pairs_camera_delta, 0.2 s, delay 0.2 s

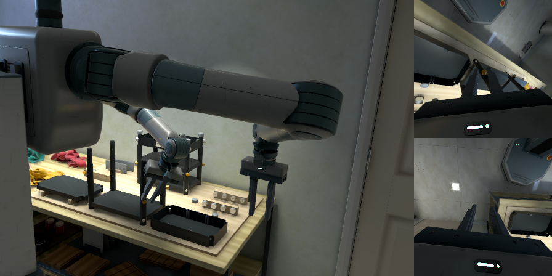R 160 229 1090, -5 96 26, -86 -17 48, 40. L -224 229 1368, -47 75 47, -87 -29 -40, 25. Base. Camera 1511, 5 -96 -26

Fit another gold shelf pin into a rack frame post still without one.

R: position x=+0 y=+0 z=+0 | L: position x=+40 y=-93 z=-1 rotation rx=-0.4 ry=+0.6 rz=-0.2 | base forward=+0 left=+0 turn_left=+0.0
